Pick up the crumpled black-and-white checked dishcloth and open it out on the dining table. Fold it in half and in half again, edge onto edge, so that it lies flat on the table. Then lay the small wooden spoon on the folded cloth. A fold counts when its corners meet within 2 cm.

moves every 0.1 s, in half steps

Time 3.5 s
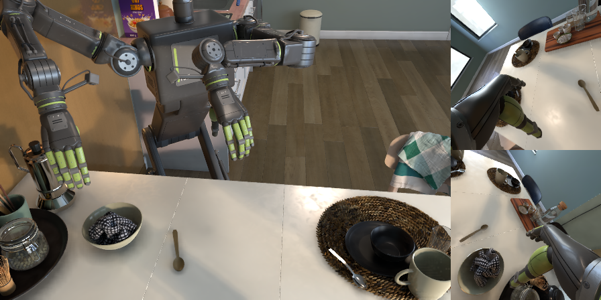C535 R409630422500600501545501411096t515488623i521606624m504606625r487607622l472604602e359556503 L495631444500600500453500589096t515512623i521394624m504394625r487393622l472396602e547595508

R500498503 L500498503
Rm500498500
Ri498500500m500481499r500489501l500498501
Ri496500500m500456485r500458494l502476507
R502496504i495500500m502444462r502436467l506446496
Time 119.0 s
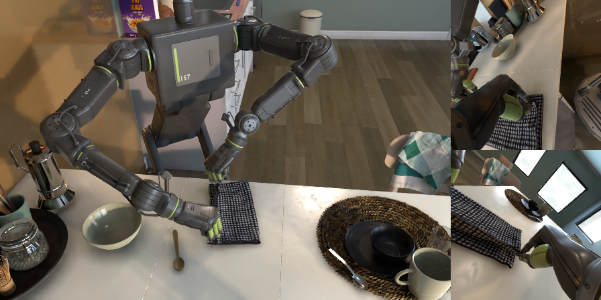C535 R484693424530595498595470494000t514539625i516553626m506545562r490543556l478542551e386627458 L485693482500600501587499549000t517461623i516444625m507455563r490457556l478458551e565602518

R476516504500498497500 L473516504500512500500
R486508504 L486510504
hold
hold
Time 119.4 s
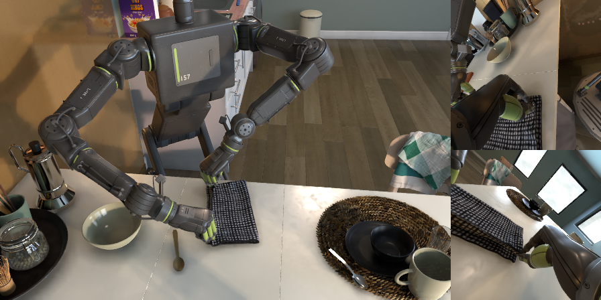C535 R481695424531595499595469495000t514539625i516553626m506545562r490543556l478542551e384629460 L483695482500600501589499546000t517461623i516444625m507455563r490457556l478458551e561603515

R502498501
hold
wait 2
R498498509
R496500515
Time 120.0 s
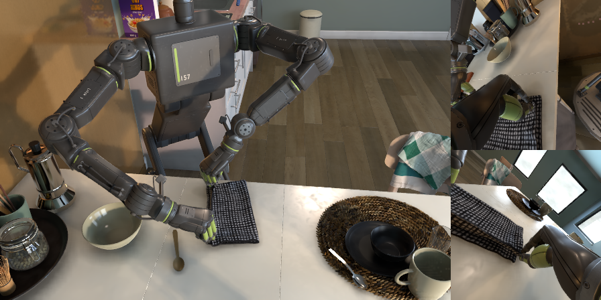C535 R481695425530595499595469495000t514539625i516553626m506545562r490543556l478542551e384629460 L483695482500600501589499546000t517461623i516444625m507455563r490457556l478458551e561603515

R493502518
R493500515
R497500510
hold
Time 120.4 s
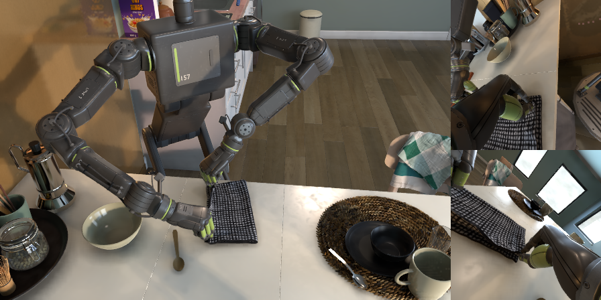C535 R480695427530595498595469495000t514539625i516553626m506545562r490543556l478542551e382629461 L482695482500600501589499546000t517461623i516444625m507455563r490457556l478458551e561603515

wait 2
R500496503
hold
Rt505535482i507466481m500499501r500500501l500500501 Lt502471486i506528485m500500501r500500501l500500501
Rt503514493i503487494m500499505r500498504l501498503 L500496503t499489495i502511495m500501505r500500503
R500496503t501491499i499512500m500499507r500498508l501498507 Lt498509500i500492500m499501510r500502508l501502505
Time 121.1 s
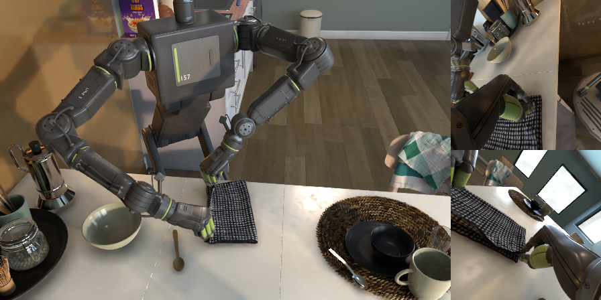C535 R480695427530595499595470495000t514538625i518554626m506544565r490542558l478541553e382629461 L483695482500600501589499546000t517462623i516444624m507456566r490457558l478458552e561603515

R500494503t501484499i498517499m500498509r500498508l500498504 L500496503t498515501i499486501r500502505l501502508
R499492502t501483500i497519499m500499507 L495494503t497517501i498484501r500501503
R496488502t500488500i498512499m500500502r500499503l500500502 L486492504t499511501i499489501m500500502r500500502
R493480502t500496500i499504500m500501502 L476488504t499504500i499497500m500500501r500500502
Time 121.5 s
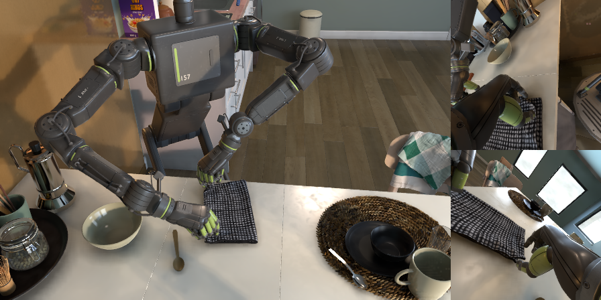C535 R479694427530595499595470495021t515522624i515572625m506543572r490540565l478539557e381628461 L481694482500600501589499546020t515478624i515428625m506457573r490459563l478460559e561603515

R489472504t500501500i500499500r500500501 L471484504m500500501r500500502
R489462504l500500501 L475468502t500499500i500501500r500500502
R492452504 L487452503i500501500e488460495
R495450503l501500501e487470500 L496446502e492450501
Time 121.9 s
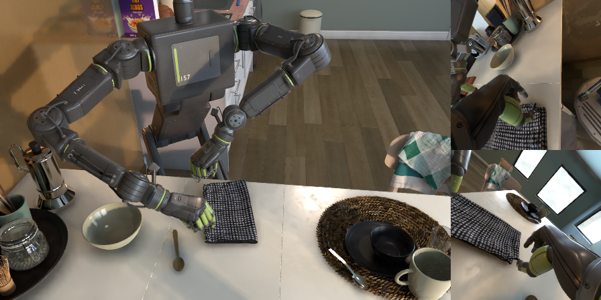C535 R477686427531595498595469495019t515523624i515571625m506544574r490540566l478540559e378624462 L476686482501600501589499546019t515477624i515429625m506457574r490459565l479460559e559599514

R495458503 L499456504r500501501e497458503
R497470503 L499470504e496474502
hold
L502496501
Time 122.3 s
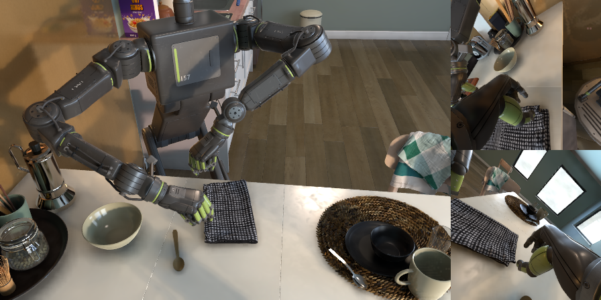C535 R476681428530595499595470495019t515523624i515571625m506544574r490540566l479540559e376620462 L476681483500600501589499546019t515477624i515429625m506457574r490460566l479460559e558593514

hold
Lt500499500i500501500
R499498510500504500500t500503500i500498500 L505500504499496502500t500497500i500503500
R501498524500510500500t500509498i501492498m500500498r500500498l500500499 L513500506497492503500t501492498i501508498m500500498r500499498l500500498
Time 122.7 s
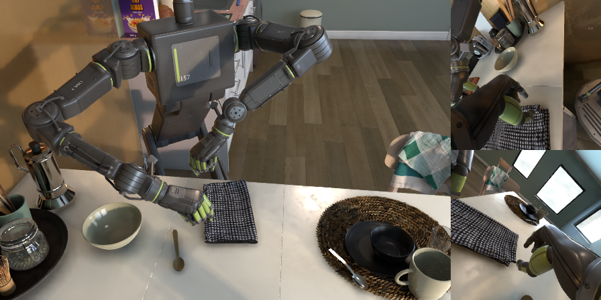C535 R476681428530595498595470493017t515525624i515570625m506544574r490540566l479540559e376620462 L477681482500600500588500548017t515475624i515430625m506457574r490460566l479460559e559594515

R502498533499512502500t500504500i500497500m499500500r500500499l500499500 L518498507497490503500t500497499i500504499m501500500r500499500l500501500
R502496533499512502500t501510498i501491498m500500498r500500498l500500498 L519498505499488502500t500502500i500499500m500500501
R500496528500512500500t499495501i499504501m500500502r500500501l500500501e493466499 L517498504497490500500i499496501r500500501
R498498530500512500500l500500501 L515500504497490500500t500503501
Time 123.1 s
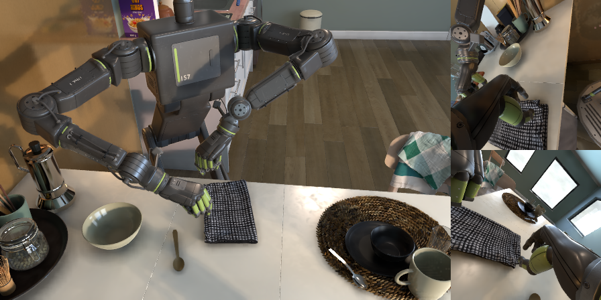C535 R476681434530595495594470484010t515530623i516566624m506543573r490540565l479539559e373614463 L480681483499600499584502554016t515475624i515431625m506457574r490459566l478461559e565598518

R498500530500512500500t499492501m500500502 L515500504497490503500
R502500535502512501500 L516500506497490503500
R502498538502514501500 L519498505499488502500
R499496538500518500500 L522498505497486503500
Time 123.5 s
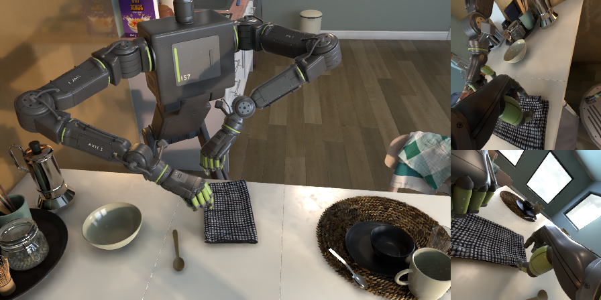C535 R476681442528596493592471475018t515524624i515569625m506544574r490540566l479539560e371613464 L484682483497600497579504562017t515475624i515431625m506457574r490459566l478461559e569602522

R496498539499518502500 L522500505497484503500
R500498544499520502500 L526500506497482503500
R501498558499526502500 L535498505496478505500
R499498572502532501500 L543500507493474505500
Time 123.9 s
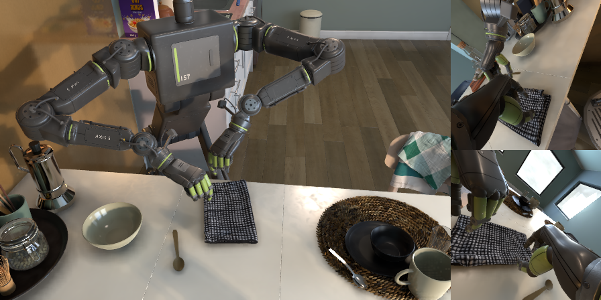C535 R475681453525596488587472460018t515524624i515569625m506544574r490540566l479539560e367623469 L490682484495600494568508573017t515475624i515431625m506457574r490459566l478461559e576609529

R501498577500536500500 L542502509493472505500
R504502573500536500500 L539504509495474506500
R505506569502536501500 L535506505495478503500
R507510566502534501500 L530508504495480503500
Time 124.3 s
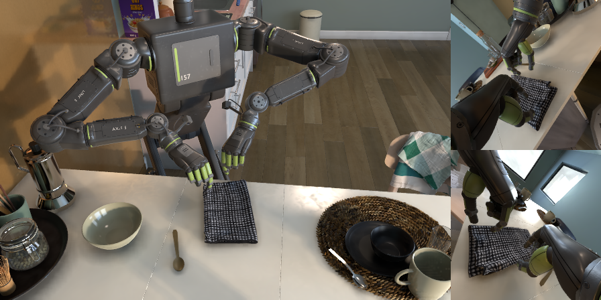C535 R476682468521596483574473438018t515524624i515569625m506544574r490540566l479539560e372635470 L498683485493599489553513583017t515475624i515431625m506457574r490459566l478461559e582617540

R510512566500534503500 L527510505495480503500
R511514564502536504500 L527512505493482505500
R511514561503534503500 L523510504492484504500
R509514555502528501500 L520510504493486502500
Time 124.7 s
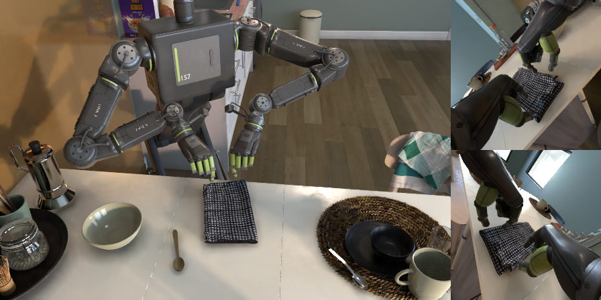C535 R478685481516597480557475421018t515524624i515569625m506544574r490540566l479539560e387654473 L504686486492598483542519589017t515475624i515431625m506457574r490459566l478461559e584624548

R505510541500520503500 L515506504496490502500
R502506525500514503500 L507502504499494502500
R501504511 L504500501
hold
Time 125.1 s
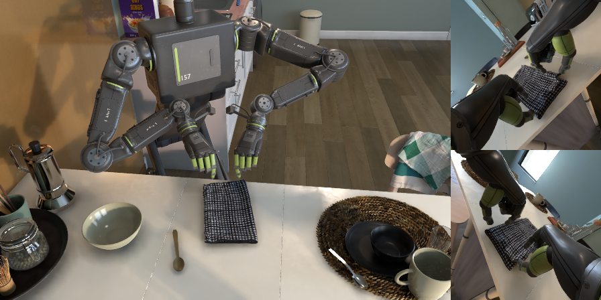C535 R479687486513597479550475417018t515524624i515569625m506544574r490540566l479539560e396662478 L506687486492598481538520590017t515475624i515431625m506457574r490459566l478461559e585626551

R499498502
hold
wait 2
L497498500
L494498501
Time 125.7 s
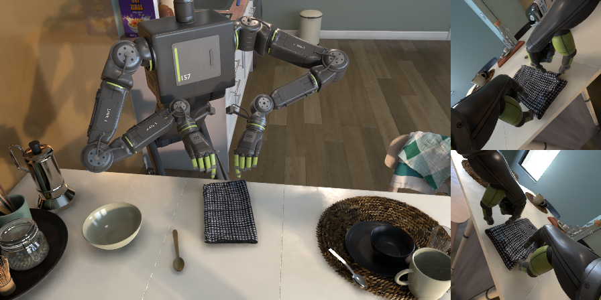C535 R479686486513597479550476417018t515524624i515569625m506544574r490540566l479539560e396662478 L506687486492598482538520590017t515475624i515431625m506457574r490459566l478461559e585626551

L497498500
L499498502
hold
hold
R500508503 L499508502
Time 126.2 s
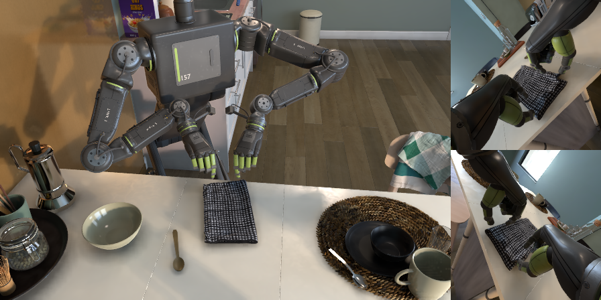C535 R479686486513597479550475417018t515524624i515569625m506544574r490540566l479539560e396662478 L505687486492598482538520590017t515475624i515431625m506457574r490459566l478461559e585626551

R502520507 L497520503
R505534509 L497534503
R505540509 L497540503497498500500
R502538510 L499540504
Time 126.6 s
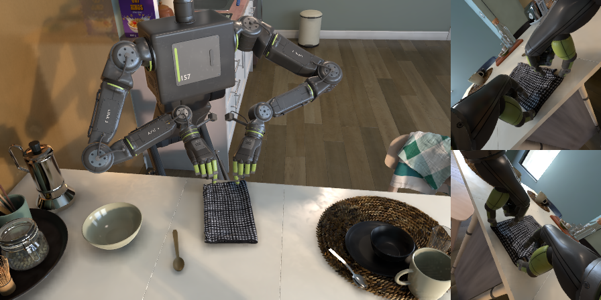C535 R480694487512597479550476417018t515524624i515569625m506544574r490540566l479539560e395664480 L505695486492598482537520590017t515475624i515431625m506457574r490459566l478461559e582639557

R501530506 L502532504
R499518502 L498518499
R498508499 L498510499
R500504500 L498506499
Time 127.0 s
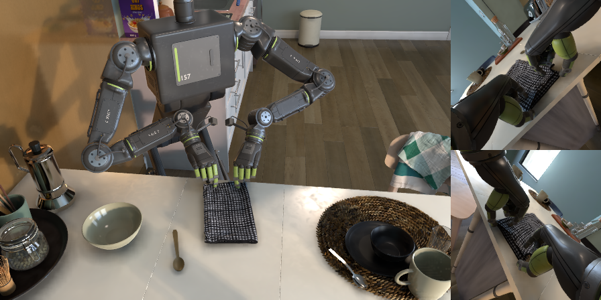C535 R480698488513597479550475417018t515524624i515569625m506544574r490540566l479539560e394665482 L505698486492598481538521590017t515475624i515431625m506457574r490459566l478461559e579648563

R500504500 L500506500
R500506500
R500506497
R500506497 Lt500501501
Rt501504500i501497500m500500499 Lt500502501
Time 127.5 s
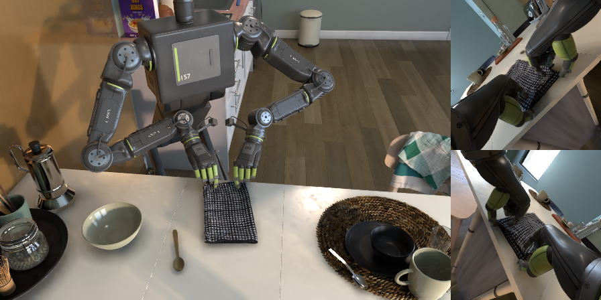C535 R480699488513597479550476417017t515525624i515569625m506544574r490540566l479539560e394665482 L505698486492598481538521590016t515475624i515431625m506457574r490459566l478461559e578649564

Rt501508499i501493499m500500497r500500497l500500498
Rt501509498i501491498l501500497
Rt500505499i500494499m500500497r500500497 Le491516511
R500502500t500501500i500498500m500500497r500500497l501501497 Lt500502500
